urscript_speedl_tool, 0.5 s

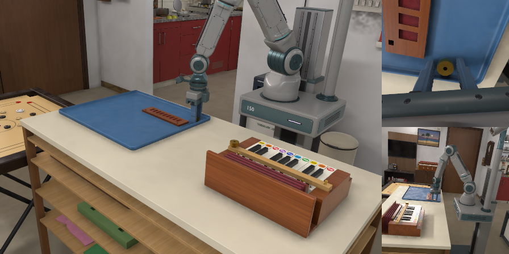R 45 531 1335, -1 100 0, 45 0 89, 35. Base. Camera 551, 2 39 92, 100 -4 0

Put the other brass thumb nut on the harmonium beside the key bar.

speedl(in_tool([0.000, 0.000, -0.001, 0.00, 0.00, 0.00]), a=5)
rq_move(254)
set_base([0.000, 0.000, 0.000])
